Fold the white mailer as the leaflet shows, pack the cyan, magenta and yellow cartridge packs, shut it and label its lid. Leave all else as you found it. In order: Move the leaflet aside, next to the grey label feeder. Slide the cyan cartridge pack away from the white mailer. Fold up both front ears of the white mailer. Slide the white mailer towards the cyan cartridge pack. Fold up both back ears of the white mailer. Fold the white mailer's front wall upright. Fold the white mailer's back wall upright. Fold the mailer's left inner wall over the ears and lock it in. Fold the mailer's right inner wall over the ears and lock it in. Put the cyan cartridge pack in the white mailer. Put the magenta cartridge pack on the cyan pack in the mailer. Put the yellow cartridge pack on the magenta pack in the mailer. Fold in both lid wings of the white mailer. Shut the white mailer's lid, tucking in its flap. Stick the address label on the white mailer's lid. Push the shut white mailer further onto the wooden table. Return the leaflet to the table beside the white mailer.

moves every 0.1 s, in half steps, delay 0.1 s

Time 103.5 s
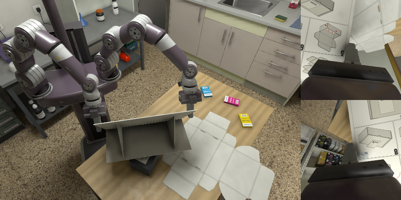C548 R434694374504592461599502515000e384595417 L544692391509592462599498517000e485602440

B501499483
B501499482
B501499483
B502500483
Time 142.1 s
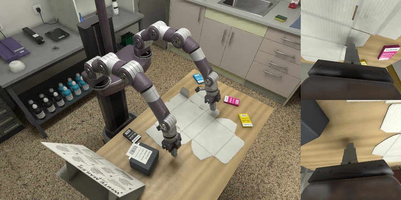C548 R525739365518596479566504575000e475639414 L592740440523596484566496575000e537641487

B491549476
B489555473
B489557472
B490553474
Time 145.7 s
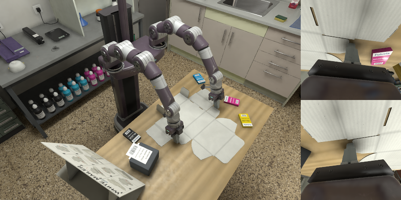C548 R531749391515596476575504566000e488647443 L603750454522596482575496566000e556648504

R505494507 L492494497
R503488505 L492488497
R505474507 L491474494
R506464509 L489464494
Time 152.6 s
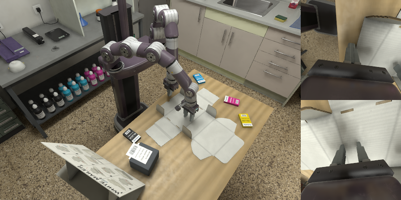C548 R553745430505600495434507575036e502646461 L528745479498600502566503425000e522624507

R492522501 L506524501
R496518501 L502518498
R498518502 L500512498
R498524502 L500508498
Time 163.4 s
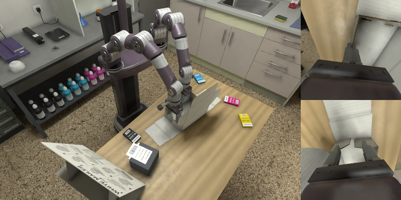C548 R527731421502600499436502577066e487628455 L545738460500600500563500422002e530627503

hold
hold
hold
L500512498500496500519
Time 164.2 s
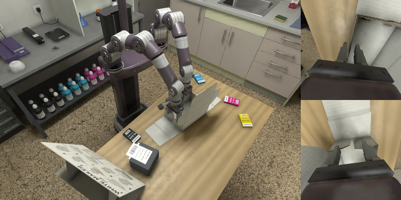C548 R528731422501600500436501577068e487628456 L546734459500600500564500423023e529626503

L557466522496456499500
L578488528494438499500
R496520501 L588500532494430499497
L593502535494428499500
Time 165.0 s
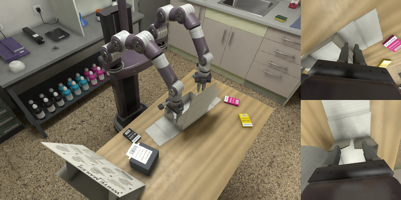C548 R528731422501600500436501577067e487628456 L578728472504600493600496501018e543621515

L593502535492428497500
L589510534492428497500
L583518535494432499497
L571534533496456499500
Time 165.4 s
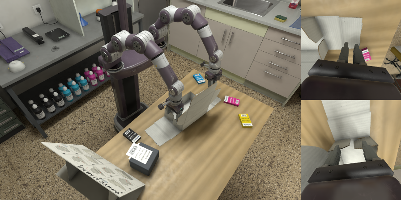C548 R528731422501600500436501577067e487628456 L598730479509599491586496551018e552625519

L559550533498482498500
L547562531
L538564527
L521544516
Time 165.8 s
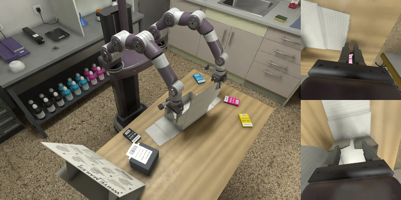C548 R528731422501600500436501577067e487628456 L610741486511599491578497563015e562633521

L507516505
hold
R496520501500500502500
L498500500
hold
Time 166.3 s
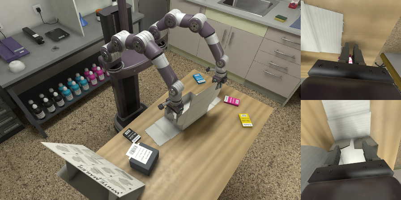C548 R528731422501600500436501577067e487628456 L612745488511599491578497563015e564638521

hold
hold
L496498499
hold
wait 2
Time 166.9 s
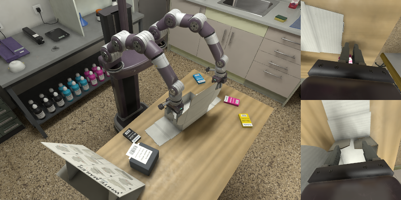C548 R528731422501600500436500577067e487628456 L611745488511599491578497563015e564637521

L488512498
L478524496
L480526496
L491520496
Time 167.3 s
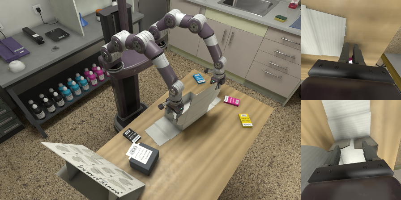C548 R528731422501600500436500577067e487628456 L609748487511599491578497563015e564638520

L496512497
L496506497
L493502495
L488500490
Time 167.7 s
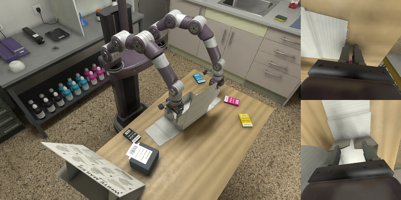C548 R528731422501600500436500577067e487628456 L608750487511599491578497563015e564640519

hold
hold
hold
L491494494
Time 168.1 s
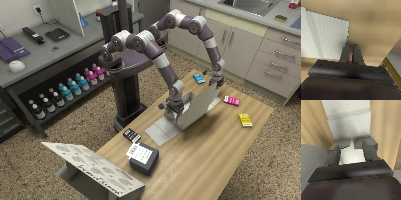C548 R528731422501600500436500577067e488628456 L607750486512599492578496563014e563640519

L491486494
L489472494
L487462492
L484458487495500507500
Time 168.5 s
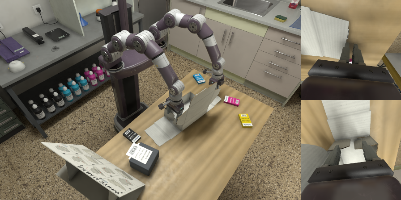C548 R528731422501600500436500577067e487628456 L607746486512599492578496563014e562638519

L480458484487500514500
L479464484484500521500
R494520499 L475472481481500527500
L464484473476500530500
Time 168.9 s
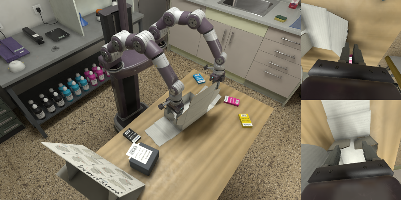C548 R528731422501600500436500577067e487628456 L604738484502599484578509563014e561633521

L456496464474500530500
L451504459475502528500
L452508461477502526500
L465526471482500521500
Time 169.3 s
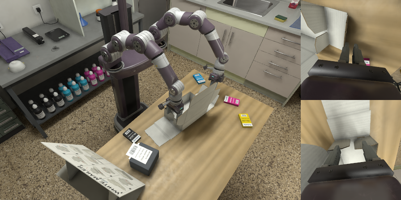C548 R528731422501600500436500577067e487628456 L595738477482593468573535559015e564635523

L481542482487500514500
L491534492494500509500
hold
hold
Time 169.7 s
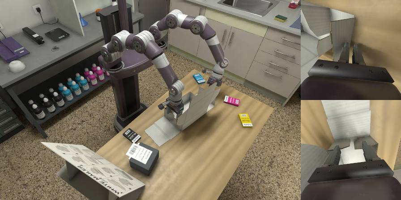C548 R528731422501600500436500577067e487628456 L592744474473588461569546556015e567642522

hold
L489482494503500494500
L484462489508500489500
L473450481508500489500
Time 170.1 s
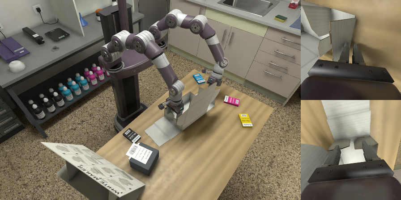C548 R528731422501600500436500577067e487628456 L591742473475589462570543556015e566641522

L464450475508500491511
L457456470
L455466466502500498512
L452478463
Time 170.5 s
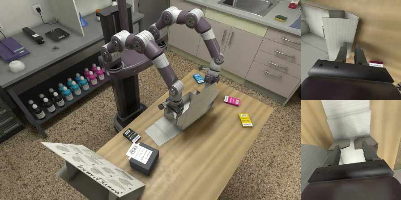C548 R528731422501600500435500576067e487628456 L584732468480592466572537558037e558631520

L450488461
L452498453502502498500
L456502449505500493504
L467510459513500484500
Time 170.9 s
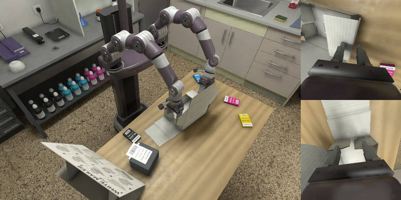C548 R528731422501600500435500576067e488628456 L574730459481593467573535559042e552628516

L478518474518500477503
L486526485523500474500
L493528493524498470500
L502524498521498465500
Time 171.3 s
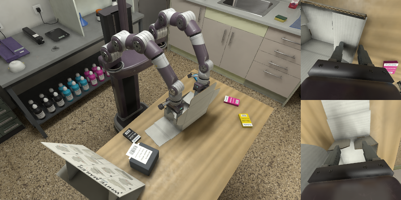C548 R528731422501600500435500576067e488628456 L570734454497598481577515562045e545628508

L512518500515500462500
L518516501507500461500
L520518502499502461500
L518520501495504460500
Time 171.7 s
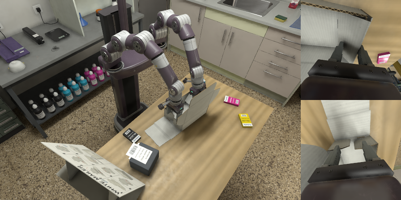C548 R528731422501600500436500577067e488628456 L572738454523597488577489562045e538630503

L518520499491504462497
L519518493484506465500
L518518491479508470494
L511512494483506483500
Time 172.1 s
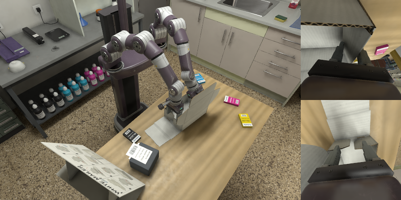C548 R528731422501600500436500577067e488628456 L575742454545587479576475560037e533636504

L508506499491502494494
L509502504496498501500
L513502506498498502494
L513498506
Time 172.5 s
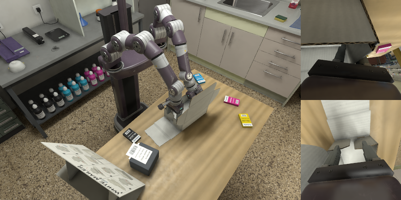C548 R528731422501600500436500577067e488628456 L576744453547584471576478561030e531640509

L511494506502498498494
L509494504
L509498504502498498494
hold
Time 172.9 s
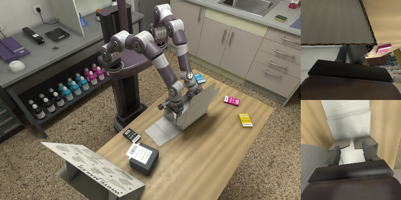C548 R528731422501600500436500577067e487628455 L576743453546584471576479561024e532640509

hold
L508496503501498496494
L508500503501498496497
L508514503503498494497
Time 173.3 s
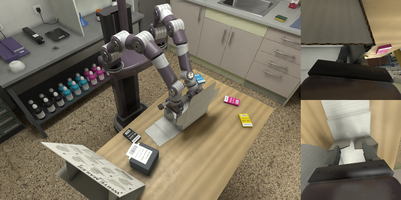C548 R528731422501600500436500577067e487628455 L576743454545584471577480561021e532639509

L508526503
L506526501
L506530503
L506528503
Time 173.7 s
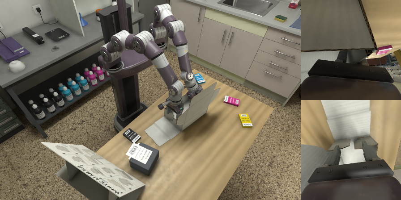C548 R528731422501600500436501577067e488629455 L577745454546584470577480561024e532642509

L506526503505498497507
hold
hold
hold
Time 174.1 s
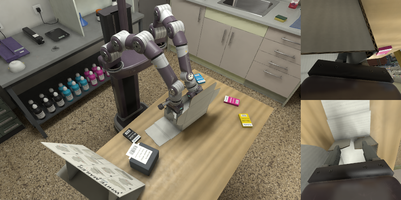C548 R528731422501600500436501577067e488629455 L577746454546584471577479561024e532642509

hold
L506524501
L506526501
hold
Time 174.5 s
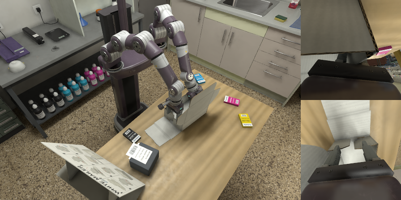C548 R528731422501600500436501577067e488629455 L577746454546584471576479561024e532642509

L504526501
L504526501501500496507
hold
hold
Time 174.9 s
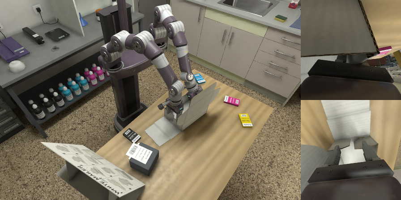C548 R528731422501600500436501577067e488629455 L577746454546584472576479561025e532642508

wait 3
R496508499
R494496499500500502497
R491484494498510500500
R488474486496522497492
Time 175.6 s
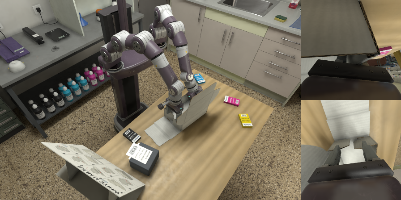C548 R527731422500600501436499577064e487628456 L577746454546584472576479561025e532642509

R476482475498542498500
R465494467499558496492
R460500462499566494500
R460502464497568493492
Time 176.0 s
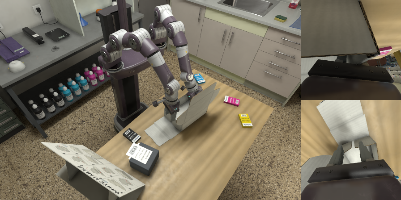C548 R522727418503600499460502592048e483624455 L577746454546584472576479561025e532642508

R460502464497568493500
R460502464497568493492
R458502464499568494500
R458502464499568494491
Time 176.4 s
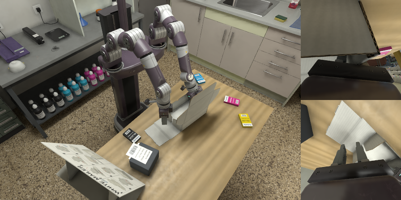C548 R513727411506600495510505599032e477622452 L577746454546584472576479561025e532642508

R458502464499568494500
R460504464497568493493
R460512464497566495500
R462522465499560496500
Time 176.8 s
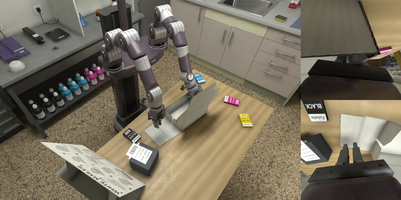C548 R504728403508599490557504582016e472622449 L577746454546584472576479561025e532642508

R461536467498536498500
R461550469498512500500
R463562471500502500500
R467564472
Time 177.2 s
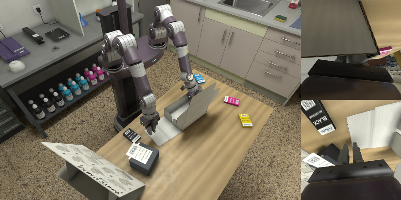C548 R495735396506599487578503563016e469626443 L577746454546584472576479561025e532642509

R479542482
hold
hold
hold
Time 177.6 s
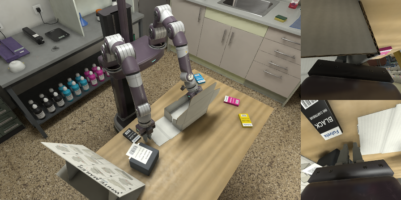C548 R490744392507599487578503562016e467633438 L577746454546584472576479561025e532642509

hold
hold
R504502499
hold
R504502499
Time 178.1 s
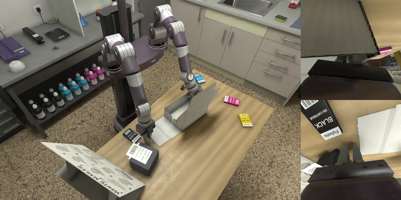C548 R490744393506599487578503562016e467633438 L577746454546584472576479561025e532642508

hold
hold
R506512503
R507524507
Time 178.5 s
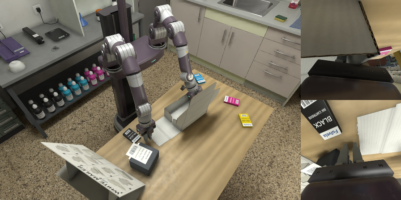C548 R491744392506599487578503562016e468633438 L577746454546584472576479561025e532642508

R507526507500498500500
R505520505
R504514503
R504508501
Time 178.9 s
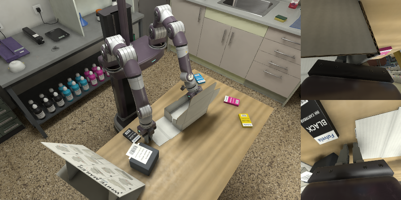C548 R492749394507599487577503563016e469636437 L577746454546584472576479561025e532642508

R509504504
R513504508
R511504508
hold
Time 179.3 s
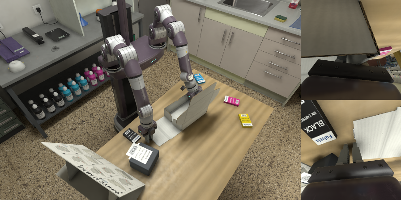C548 R493749395506599487578503563014e470636438 L577746454546584472576479561025e533642508

hold
R506498503
R506490503
R507474505
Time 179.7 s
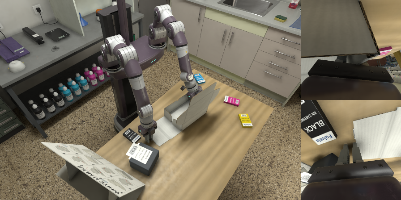C548 R493749394506599487577504563015e470636438 L577746454546584472576479561025e533642508

R511462508
R514460511505500493500
R516462513510500488500
R518464513518500481500
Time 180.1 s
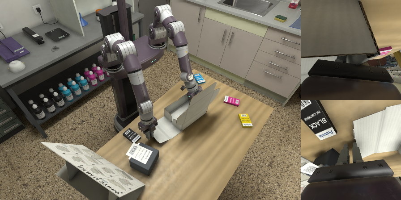C548 R494741396509599489578500563015e469631440 L577746454546585472576479561025e533642508

R523470518521500475500
R534486526523500472500
R544500536526500470500
R551506542526500470500
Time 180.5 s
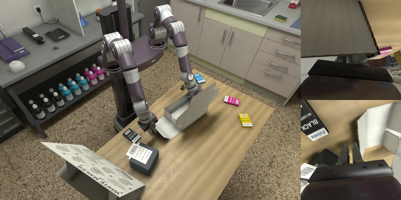C548 R499736400526597503576478561016e465629440 L577746454545585472576479561025e533642508

R550508538521500473500
R536528527516500479500
R523544518513498484500
R511534508
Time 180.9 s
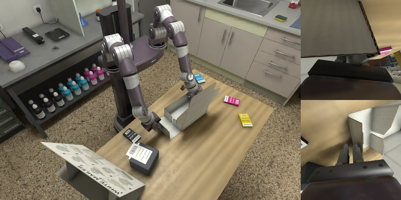C548 R507740406542589516570457557016e465634437 L577746454545585472576479561025e533642508

R506516503
hold
hold
hold
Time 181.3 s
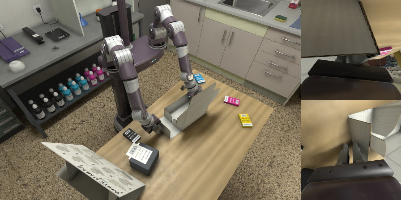C548 R508743407544588518569454556016e465638435 L577746454545585472576479561025e533642508

R509482508495500505500
R516462513492500509500
R527452521492500509500
R534452526494500509510
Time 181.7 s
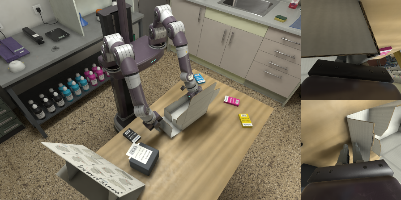C548 R510738408541590514571459558016e466634438 L577746454545585472576479561025e533642508

R541458532
R545466534500500502518
R548480537
R550490538500500500500
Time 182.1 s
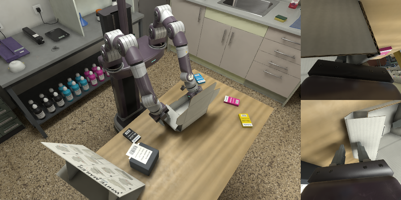C548 R518729415538592513572462559038e470626445 L577746454545585472576479561025e533642508

R557498535497500504500
R562504529495500507504
R551512523489500514500
R532518516482500523500
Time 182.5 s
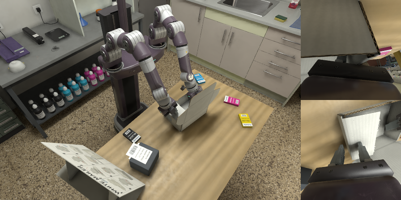C548 R529729422534594510573467559042e477625451 L577746454545585472576479561025e533642508

R518524511477500528503
R509530506475500528500
R503526496471502525500
R500518488467502523500
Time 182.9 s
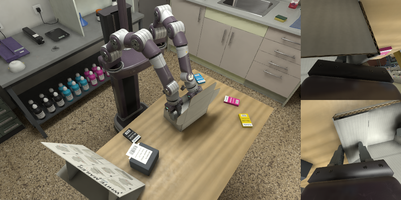C548 R532734424515599494577492563045e486627457 L577746454545585472576479561025e532642508

R497516483465500516500
R497520483462498507500
R497522483463496501500e516514523
R497524483462494499497e516518521
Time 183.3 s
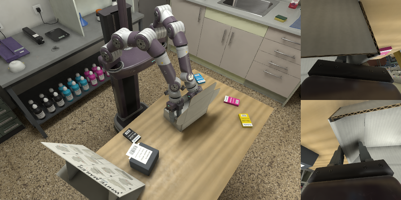C548 R531738421506595468577516562045e491629462 L577746454545585472576479561025e532642508

R501524482463494493500
R505520483468494486494
R502512488482494487500
R497514491493498493494
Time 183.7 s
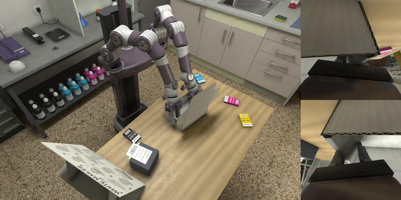C548 R532741418515584448575524561040e492634467 L577746454545585472576479561025e533642508

R494514491500502498500
R490514488502502500494
R490512488
R490510488497502504494
